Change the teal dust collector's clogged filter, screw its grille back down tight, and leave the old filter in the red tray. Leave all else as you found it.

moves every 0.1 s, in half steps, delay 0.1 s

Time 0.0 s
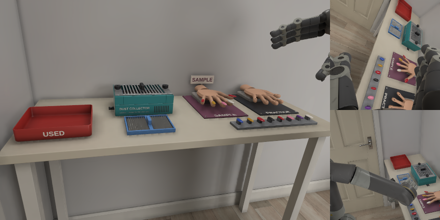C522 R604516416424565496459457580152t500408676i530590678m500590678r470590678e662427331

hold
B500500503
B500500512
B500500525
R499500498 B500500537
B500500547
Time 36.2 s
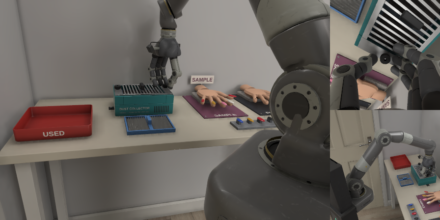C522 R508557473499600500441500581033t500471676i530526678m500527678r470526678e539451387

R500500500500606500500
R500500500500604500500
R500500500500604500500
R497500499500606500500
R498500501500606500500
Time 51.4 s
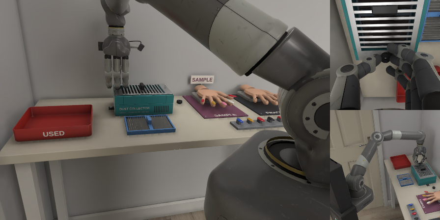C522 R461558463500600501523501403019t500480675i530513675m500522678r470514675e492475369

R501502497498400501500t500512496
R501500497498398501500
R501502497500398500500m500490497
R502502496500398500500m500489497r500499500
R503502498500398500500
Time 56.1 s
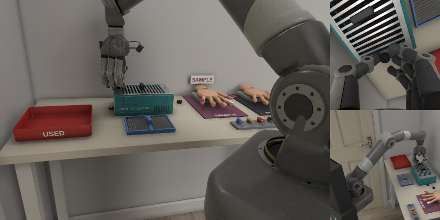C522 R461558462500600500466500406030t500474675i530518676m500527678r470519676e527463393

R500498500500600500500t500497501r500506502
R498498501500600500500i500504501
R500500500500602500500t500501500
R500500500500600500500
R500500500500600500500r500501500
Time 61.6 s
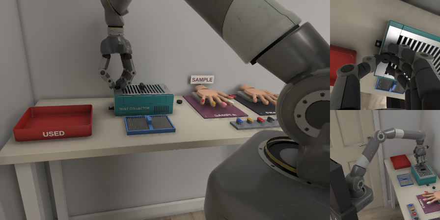C522 R461558462500600500578500563020t500479675i530514676m500522679r470514676e504465377

R503500501500396500500
R501500502500396500500
R501500502500396500500
R501500502500396500500
R501500502498396501500
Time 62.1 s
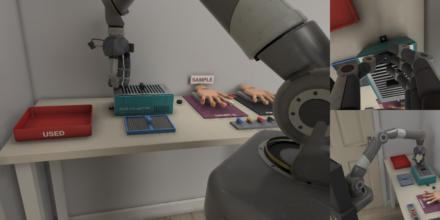C522 R461558462500600500488500599020t500479676i530514676m500522679r470514676e511463381

R498500501498394501500
R498500501500394500500
R498500501500396500500
R498500501500396500500
R497500499498396501500
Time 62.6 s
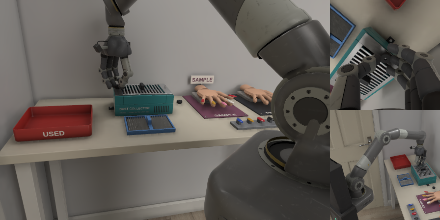C522 R461557462500600500410500543020t500479676i530514676m500522679r470514676e517462385

R497500499498396501500
R497502499500394500500
R497500499500394500500
R498500497500396500500
R498502497498396501500
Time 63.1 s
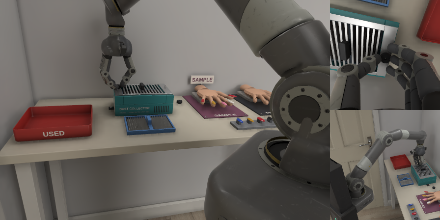C522 R461557463500600500416500446020t500479676i530514676m500522679r470514676e523462390

R498502497498396501500
R498502497500396500500
R498500497500398500500
R498502497499416498500
R499502496499438498500
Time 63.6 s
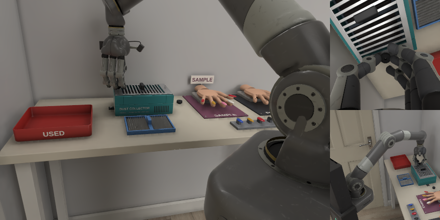C522 R461557463500600500488500401020t500479676i530514676m500522679r470514676e527462393

R499500496500448500500
R499502496498452501500
R499502496498470501500e513506513
hold
hold
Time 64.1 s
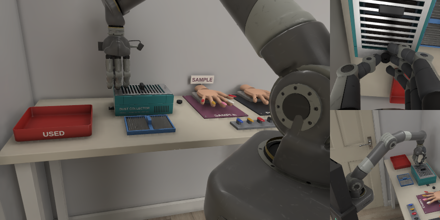C522 R461557463500600500528501404020t500479676i530514676m500522679r470514676e529463395

hold
R501502497499504498500t500505499m500494498
R501502497499510498500t500499500m500499500
R501502497500524500500t500499500i500502500m500502500r500502500
R501502497500544500500t500498500i500503500m500503500r500503500
R501502497500570500500t500497500i500505500m500504500r500505500
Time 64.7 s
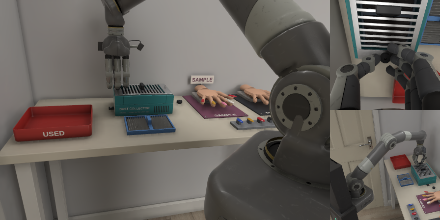C522 R461557463500600500520500402023t500477676i530514676m500523679r470514676e529463395

R501500497500590500500t500494500i500509501m500505500r500508501
R502500499500598500500t500494499i500509501m500503499r500509501
R500498500500600500500i500508501r500507501
R500500500500602500500t500499500r500505502
R500500500500602500500r500503501
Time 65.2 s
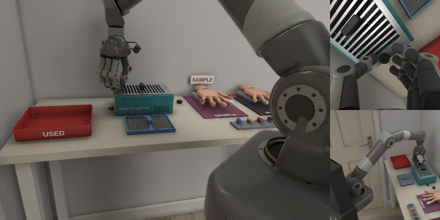C522 R461558462500600500441500419034t500470676i530524677m500527678r470524677e525462392

R500500500500600500500t500501500
R500498500500600500500
R500500500500602500500
R500500500500604500500m500499500
R500500500500604500500
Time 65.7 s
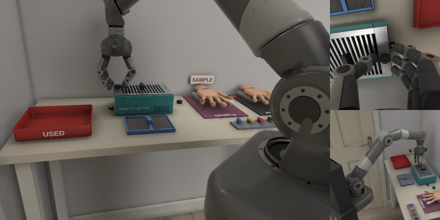C522 R461557462500600500400500505034t500471676i530526678m500528678r470527678e521462388

R500500500500604500500
R500500500500606500500
R500500500500606500500
R500500500500604500500
R500500500500604500500
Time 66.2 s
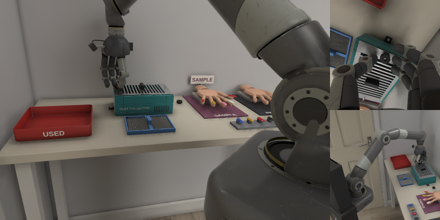C522 R461557462500600500452500588033t500471676i530526678m500527678r470527678e515462384

R500500500500606500500
R502500499500606500500
R500498500500606500500
R500498500500606500500
R500500500500604500500
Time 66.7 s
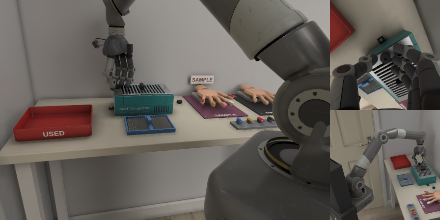C522 R461557462499600500558501581033t500471676i530526678m500527678r470527678e508464379

R500500500499604498500
R500500500499606498500
R500500500502606499500
R500500500502606499500
R499500498500606500500
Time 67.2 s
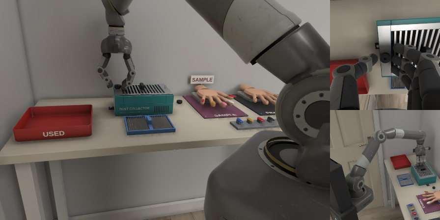C522 R461557462500600500600500503033t500471676i530526678m500527678r470527678e503466375

R500500500500604500500
R500500500500604500500
R500500500500606500500
R500502500500606500500
R500500500500594500500
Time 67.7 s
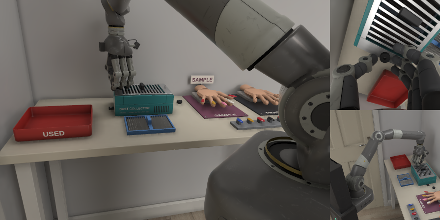C522 R461557462500600500555500416033t500471676i530526678m500527678r470527678e496471371

R500500500499574498500
R500500500499564498500
R501500502500554500500e476526490
R500500500500530500500
hold
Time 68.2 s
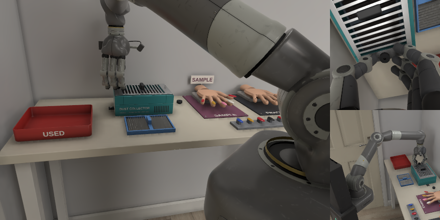C522 R461557462500600500483500401033t500471676i530526678m500527678r470527678e489479368

hold
hold
R502500499501496502500t500505500i500496500m500495500r500495500e497502495
R503498501e494506494
R502498499500496500500t500505500
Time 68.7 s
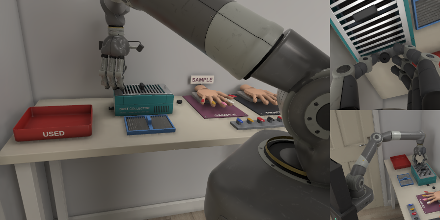C522 R461557462500600500483500401029t500473676i530525678m500525678r470525678e488479367

R500500500500494500500t500505500i500496500m500495500r500495500
R500500500500492500500t500502500i500496500m500495500r500495500
R500500500500488500500t500499500m500500501
R500500500500472500500t500502499i500501500m500499499r500500499
R500500500500452500500t500507497i500499499m500496498r500499499
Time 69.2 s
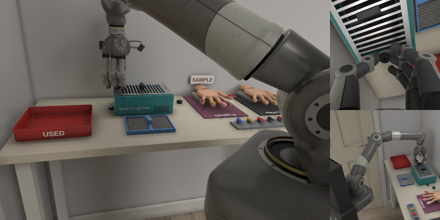C522 R461557462500600500490500401023t500476676i530520678m500521679r470519678e488479368

R500500500500426500500t500512496i500497499m500494498r500497499
R500500500500404500500t500512496i500496499m500493498r500496499
R499500498500396500500
R501500497500396500500m500492498
R501500497500396500500i500499500
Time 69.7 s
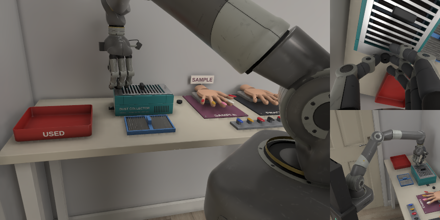C522 R461557463500600500560500420020t500478675i530517677m500521678r470515677e494473370

R501500497500396500500r500499500
R501500497500396500500t500510497
R502502499498396501500i500499500m500491497
R503500498498396501500r500499500
R503502498500396500500m500490497
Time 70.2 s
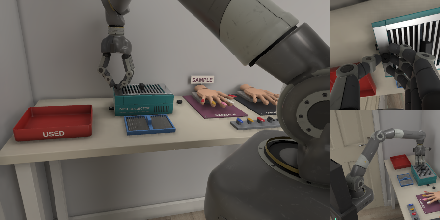C522 R461557463499600500598501518020t500479675i530516677m500522678r470514676e503466375

R503502498500396500500
R502502499500396500500i500499500
R503502501500396500500
R503502501499394498500
R503502501499394498500
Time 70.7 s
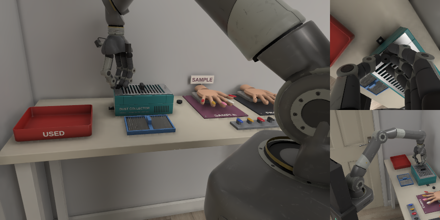C522 R461557462500600500536500593020t500479675i530515676m500522679r470514676e509463380

R503502501500396500500
R503502501500396500500
R501502502500396500500
R501502502498396501500
R501502502498396501500
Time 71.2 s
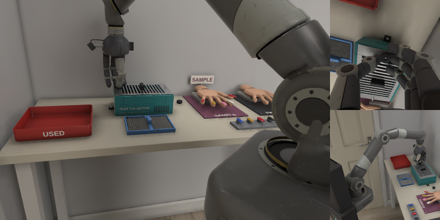C522 R461557462501600500449500586020t500479675i530515676m500522679r470514676e514462383

R500502500500396500500
R500502500500394500500
R500502500500396500500m500488497r500499500
R498502501500396500500
R497502499500394500500
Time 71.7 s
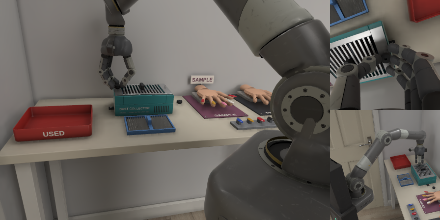C522 R461557462500600500400500502020t500480675i530515676m500522679r470514676e520461387

R499502498500396500500
R499502498500396500500
R499502498497396499500
R499502498497398499500
R498502497500402500500
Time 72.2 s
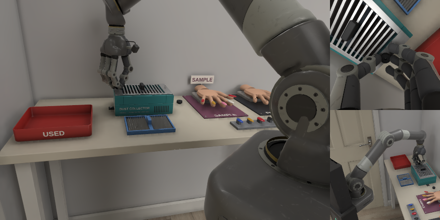C522 R461557463500600501445500416019t500479675i530515676m500522679r470513676e525462391

R499502496500422500500
R501504497498444501500
R501504497498454501500
R499502496500458500500
R499504496499462498500e513508513
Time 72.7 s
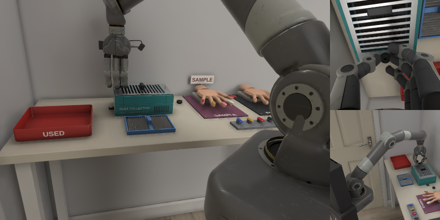C522 R461557463499600500512501401019t500479675i530515676m500521679r470513676e529462394

R499504496499478498500
hold
hold
R500500500500500500500
hold
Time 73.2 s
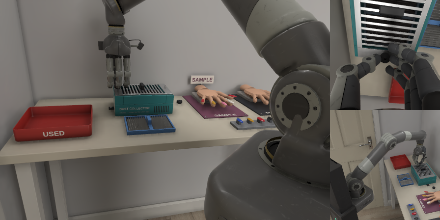C522 R461557463500600501530501405019t500479675i530515676m500521679r470513676e531463396

hold
Ri500499500m500488496
Rt500508498m500490497
R501502497500504500500t500503499i500499500m500496499
R501504497498508501500t500499500i500501500m500501500r500501500
R501504497498522501500t500498500i500503500m500502500r500502500
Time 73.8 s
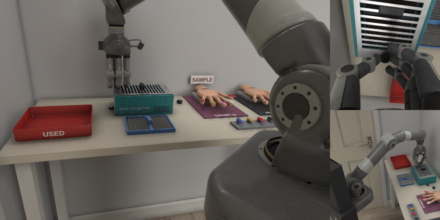C522 R461557463499600501527501404021t500478676i530514676m500522679r470513676e531463396

R501504497499540498500t500497500i500505500m500504500r500504500
R501502497499566498500t500496500i500506500m500504500r500505500
R502502499500590500500t500494500i500509501m500505500r500510501
R500500500500598500500t500494499i500508501m500503499r500510501
R500498500500600500500t500497500i500506501m500501499r500508501
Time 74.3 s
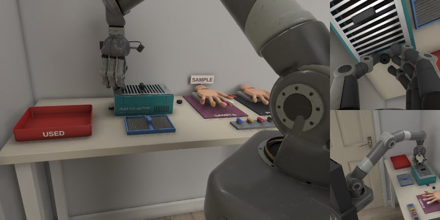C522 R461557462500600500469500405032t500472676i530522677m500527679r470520677e528463394

R500498500500600500500
R500498500502600499500i500502501r500502501
R500500500502600499500t500501500
R500502500500600500500
R501500502500602500500
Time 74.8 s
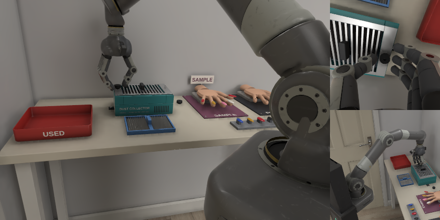C522 R461557462500600500404501471034t500470676i530527678m500527678r470527678e523461390

R500500500500604500500
R499500498500604500500
R500500500500606500500
R500500500500606500500
R500500500500604500500
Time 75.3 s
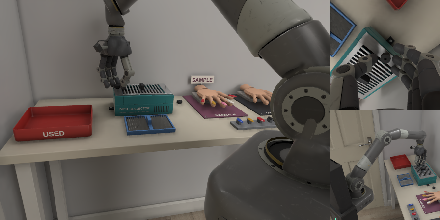C522 R461557462500600500432500573034t500470676i530527678m500527678r470527678e517462386

R500500500500604500500
R500500500500606500500
R500500500502606499500
R500500500502606499500
R499500498500604500500
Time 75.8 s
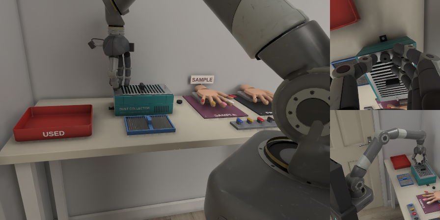C522 R461557462501600500527500596034t500470676i530527678m500527678r470527678e511463381

R500500500500604500500
R500500500500606500500
R500500500500606500500
R500500500500604500500
R500500500500604500500
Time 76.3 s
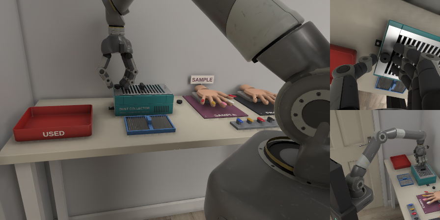C522 R461557462500600499593500537033t500470676i530527678m500527678r470527678e506465378

R502500499500604500500
R500500500502604499500
R500500500502606499500
R500500500500606500500
R500500500500606500500
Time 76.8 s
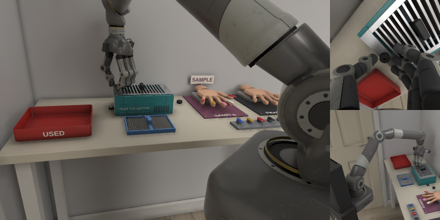C522 R461557462499600500580501440033t500471676i530527678m500527678r470527678e500468373

R500500500500604500500
R500500500500596500500
R500500500500580500500
R500500500500568500500
R500500500500554500500e477526491
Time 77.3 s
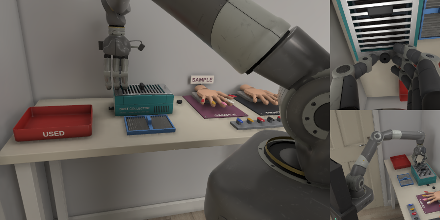C522 R461557462499600501503501400033t500471676i530527678m500527678r470527678e493473369

R500500500500528500500
hold
hold
hold
R501500502497498499500t500506500i500493500m500493500r500493500
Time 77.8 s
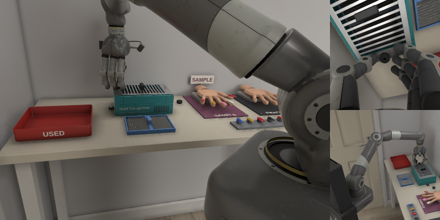C522 R461557462499600501485501401033t500471676i530527678m500527678r470527678e490477368

R501500502497496499500t500502500i500499500m500499500r500499500e493514504
R501502502499496498500t500504499i500498499m500498499r500498499e491514497
R499502498500496500500t500503500i500496500m500496500r500496500e492510496
R500498500500494500500t500504500i500495500r500495500e493508497
R500500500500488500500e496506498
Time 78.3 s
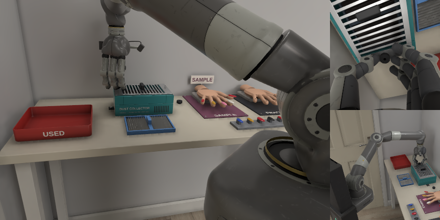C522 R461557462500600500488500401025t500475675i530522678m500523678r470522678e489479368

R500500500500470500500t500501500i500495500m500500499r500495500
R502500499500450500500t500502499i500499499m500498499r500499499
R500500500500424500500t500506498i500498499m500496499r500498499
R500500500500404500500t500509497i500498499m500494499r500498499
R499500498500396500500
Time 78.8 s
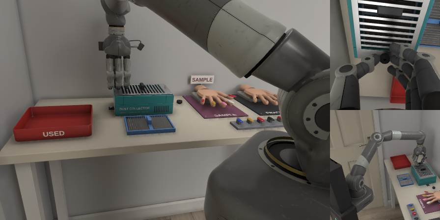C522 R461557463500600500536500407022t500477675i530518677m500522678r470518677e491477369

R499500498500392500500t500509497i500497499m500493498r500497499
R501500497500392500500
R501500497500394500500
R501500497500394500500
R501500497500394500500
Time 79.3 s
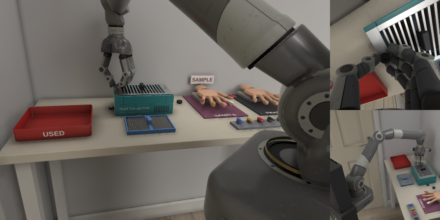C522 R461557463501600500599500483021t500478675i530515676m500522678r470515676e498470372

R503500498500394500500
R503502498500392500500m500492498
R503500498497392499500
R503500498497394499500
R503502501500394500500
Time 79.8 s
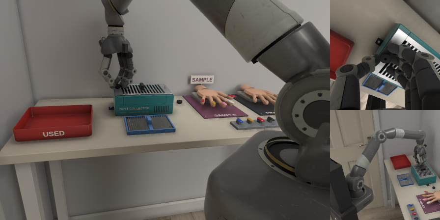C522 R461557462500600500564500577021t500478675i530515676m500522679r470515676e505465377

R504500499500394500500
R503502501500394500500
R503502501500392500500
R503500501500392500500
R503502501498394501500
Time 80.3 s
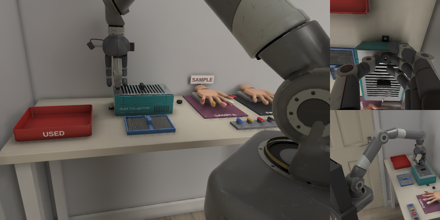C522 R461557462500600501467499594021t500478675i530515676m500522679r470515676e512462381

R503502501497396499500
R501500502499398498500
R501502502500398500500
R500500500500398500500
R500500500500398500500e512500511
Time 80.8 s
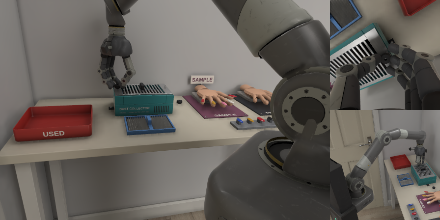C522 R461557462500600500403500523021t500479675i530515676m500523679r470515676e518461386

R498502501500398500500
R500502500500398500500
R500502500500398500500
R499502498500398500500
R499502498499398498500t500507498m500490497r500499500
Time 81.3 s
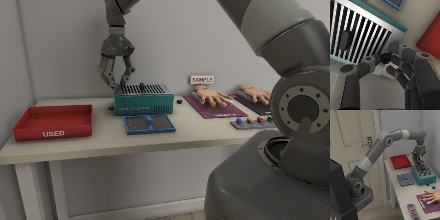C522 R461557463500600500427500432021t500479675i530515676m500523679r470515676e523461389

R499502498499398498500
R499502498498398501500
R499502498498408501500
R499502498500428500500
R501500497500452500500e512504511
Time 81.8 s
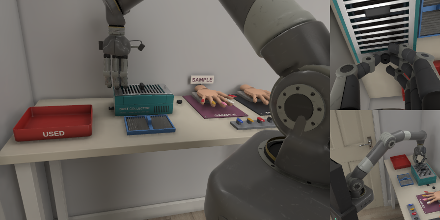C522 R461557463500600500516500401021t500478675i530515676m500522679r470514676e528463394

R501496497500478500500
R501492497
R499486498e505498504
R499482498e509500506
R502484499e508500504
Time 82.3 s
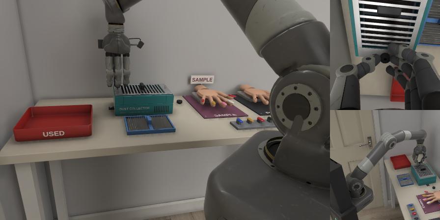C522 R461555463500600500526500403021t500478675i530515676m500522679r470514676e529463395

R502486499e504498502
R500492500
hold
hold
R500490500500506500500
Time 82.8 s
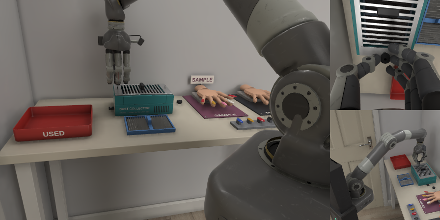C522 R461553462500600500526500403021t500478675i530515676m500522679r470514676e531463395

R499478496500518500500
R500466478500548500500
R500464461500578500500
R500472450499588498500
R499484445499586498500
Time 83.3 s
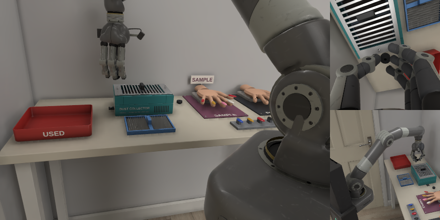C522 R461545455500600500474500404021t500478675i530515676m500522679r470514676e531455388

R500494442500586500500
R501500441500588500500
R501506441499588498500
R500514442499586498500
R501520444500586500500
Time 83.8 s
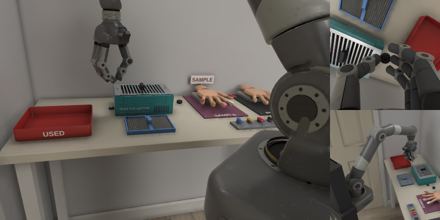C522 R461545440500600500415500448021t500478675i530515676m500522679r470514676e531448378

R502524446500586500500
R501530451500586500500
R499536455500588500500
R501542458500588500500
R500546464500588500500
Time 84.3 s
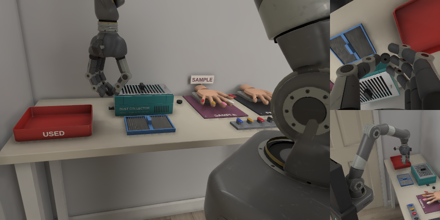C522 R461555425500600500407500537020t500478675i530515676m500522679r470514676e529443366

R499552469498590501500
R500558478498592501500
R502562484500592500500
R500560490500576500500
R499556496500552500500
